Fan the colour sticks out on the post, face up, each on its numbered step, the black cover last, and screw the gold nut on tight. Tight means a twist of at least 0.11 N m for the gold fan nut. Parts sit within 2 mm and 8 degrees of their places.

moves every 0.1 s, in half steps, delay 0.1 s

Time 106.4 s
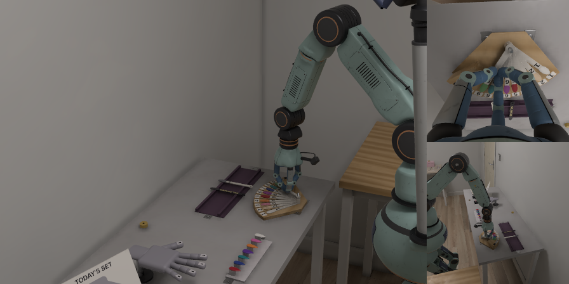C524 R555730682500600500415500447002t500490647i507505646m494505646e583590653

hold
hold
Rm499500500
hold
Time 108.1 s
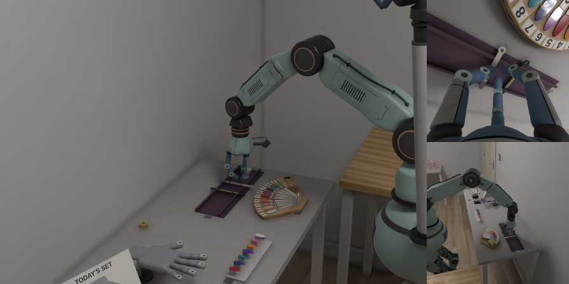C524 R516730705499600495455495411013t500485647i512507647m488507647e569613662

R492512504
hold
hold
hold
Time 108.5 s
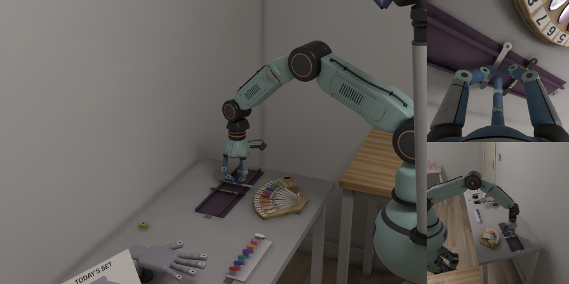C524 R514733706498600496455495411013t500485647i512507647m488507647e568617663

hold
R500502500500498500500
R500506500
R500508500
R497508500
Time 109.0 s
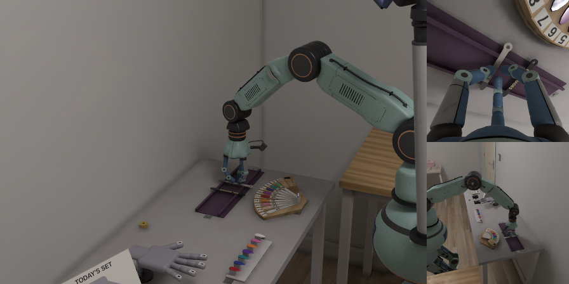C524 R515733706498600496456495410013t500485647i512507647m488507647e568618663

R497506500500498500500
R500504500
R501504498
R500504500
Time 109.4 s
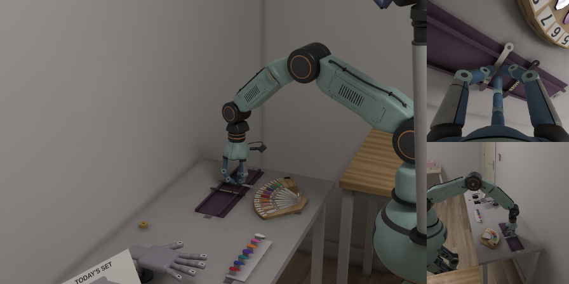C524 R514734706498600496457495410013t500485647i512507647m488507647e567619663

R500504500
R500504500
R500506500
R500500500
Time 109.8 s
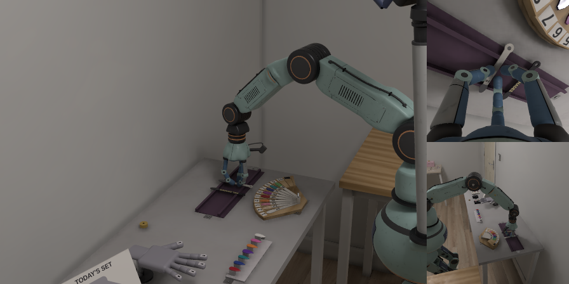C524 R514735706498600496457495410013t500485647i512507647m488507647e567619663

Rt500501500
hold
hold
Rt500499500
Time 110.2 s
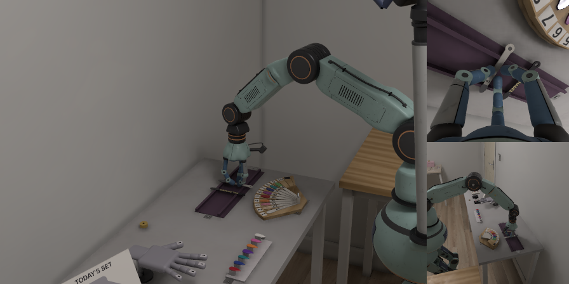C524 R514735706498600496457496410012t500486646i512507647m488507647e567619663

Rt500499500
Rt500501500i499500500m501500500
Rt500505500i496498500m504498500
hold
Rt500505500i496497500m504497500
Rt500505500i495497500m500499500
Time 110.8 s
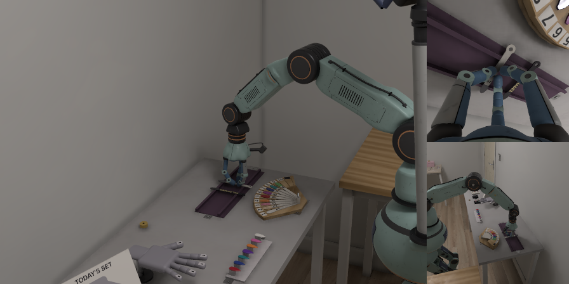C524 R514735706498600496457495410008t500488647i511507647m490506647e567619663

Rt500505500i495496499
Rt500501499i498498498m502498498
Rt500504497i494495495m507495496
Rt500507496i492493494m510493495
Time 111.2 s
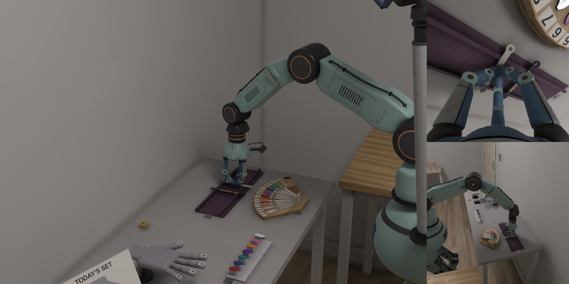C524 R514735706498600496457496410003t500491647i507506647m491506647e567619663

hold
hold
R500500500
R500488500
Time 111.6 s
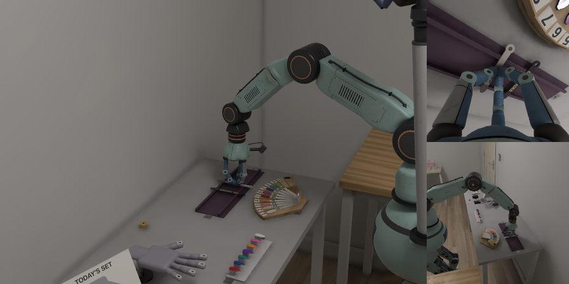C524 R514735706498600496457496410001t500491647i506506646m494505646e567619663

R503472500500502500500
R514450495500510500500
R529436484500520500500
R553452472501534498500
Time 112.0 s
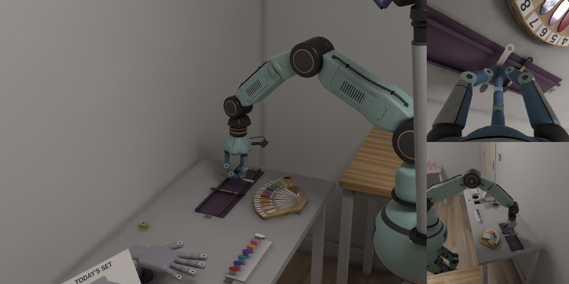C524 R515729706498600496454496411001t500491647i506505646m494505646e569614662

R573480461502542497500
R579494459501546496500
R579498459500546497500
R577500459501546498500
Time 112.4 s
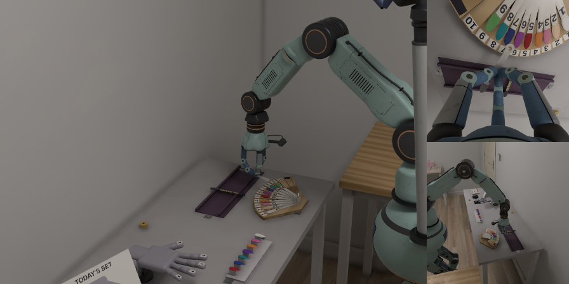C524 R532723697498600498427497432001t500491647i506505646m494505646e576599657

R575500461501544498500
R574500460500538497500
R571500463500532497500
R562504469500520497500
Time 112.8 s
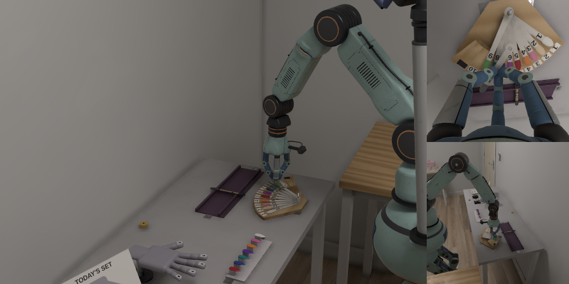C524 R548723688498600499409498458001t500491647i506505646m494505646e583590653

R548506475500510497500
R528510486
R513512492
R505510496
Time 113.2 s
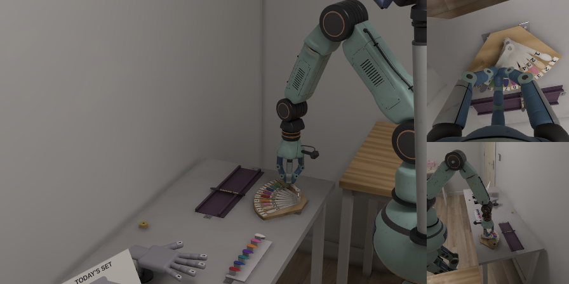C524 R557724684499600500406499465001t500491647i506505646m494505646e587586651

hold
hold
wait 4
R499500502
hold
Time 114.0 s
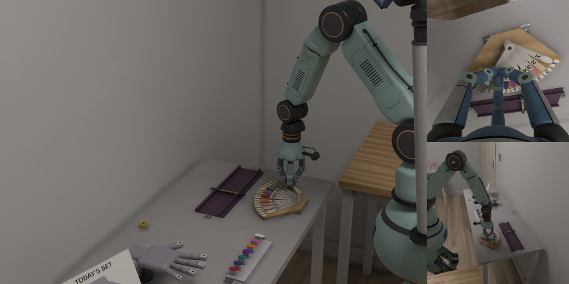C524 R558725684499600499407499464001t500491647i506505646m494505646e587587651

R499504502
R498508499
R498508499
R500506500
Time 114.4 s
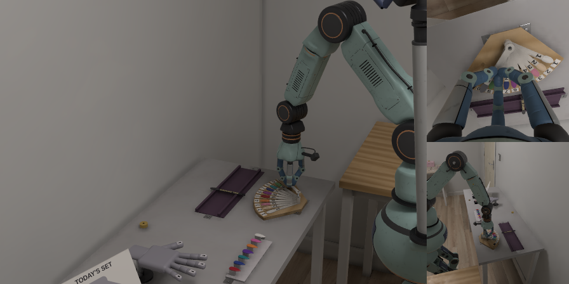C524 R557726684499600499407499464001t500491647i506505646m494505646e586587652

hold
hold
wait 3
R500502500
R500504500
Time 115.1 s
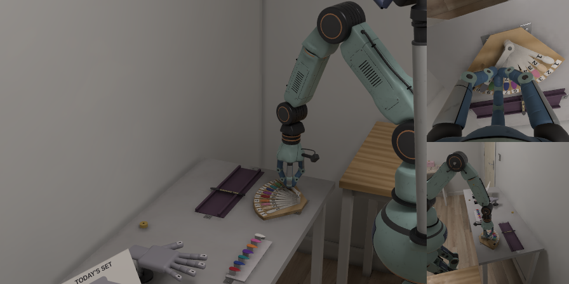C524 R557727684499600499407499464001t500490647i506505646m494505646e586588652

R500506500
R500506500
R500506500
R500504500
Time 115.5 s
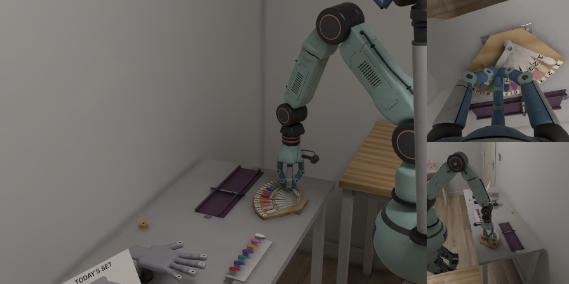C524 R557728684499600499407499464001t500490647i506505646m494505646e585589653

R500504500
R500506500
R500506500
R500504500t500508496
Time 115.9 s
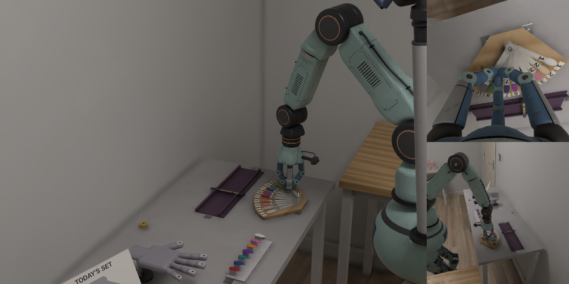C524 R557729684499600499407499464001t500490647i506505646m494505646e585589653

Rt500505497i496496497m504497497
Rt500499498i502500499m498500499
Rt500496499i506502500m494502500
Rt500495500
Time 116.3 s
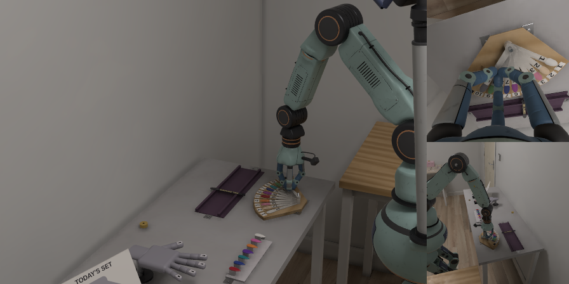C524 R557730684499600499407499464002t500490647i507505646m493505646e585590653

hold
Ri502501501
hold
hold
R494486501
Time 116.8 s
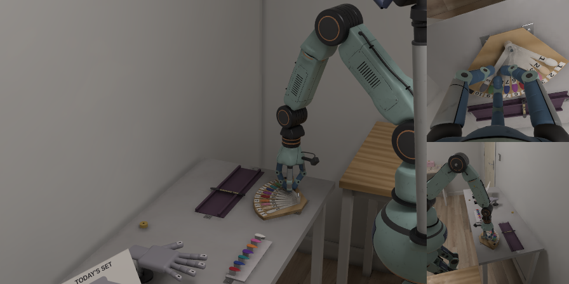C524 R557730684499600499407499464013t500485647i512507647m488507646e585590653

R483474503500498500500
R450478508500486500500
R418492514499472502500
R405500518499462502500
